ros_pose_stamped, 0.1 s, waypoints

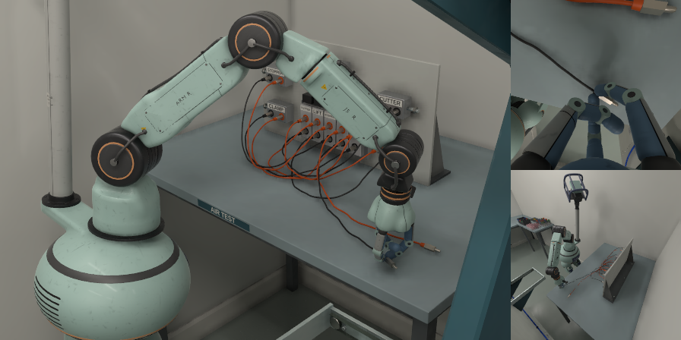R 305 -430 26, 4 13 -99, -27 -95 -13, 14, tips 0 28 99, 9 1 143, -9 1 143. Base. Camera -644 -1115 778, 59 68 -43, 74 -67 -4
pose: {position: {x: 0.3048, y: -0.4299, z: 0.0265}, orientation: {x: -0.988, y: 0.139, z: -0.013, w: 0.066}}
gripper: {position: 0.0142}
thumb: {thumb_x: 0.0000, thumb_y: 0.0278, thumb_z: 0.0993}
index: {index_x: 0.0086, index_y: 0.0014, index_z: 0.1431}
middle: {middle_x: -0.0087, middle_y: 0.0009, middle_z: 0.1433}
base: {forward: 0.0000, left: 0.0000, turn_left: 0.000}

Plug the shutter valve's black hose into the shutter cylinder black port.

pose: {position: {x: 0.3044, y: -0.4299, z: 0.0536}, orientation: {x: -0.988, y: 0.139, z: -0.013, w: 0.066}}
gripper: {position: 0.0003}
thumb: {thumb_x: 0.0000, thumb_y: 0.0273, thumb_z: 0.0997}
index: {index_x: -0.0043, index_y: -0.0003, index_z: 0.1359}
middle: {middle_x: 0.0043, middle_y: -0.0001, middle_z: 0.1365}
base: {forward: -0.0003, left: -0.0004, turn_left: 0.000}
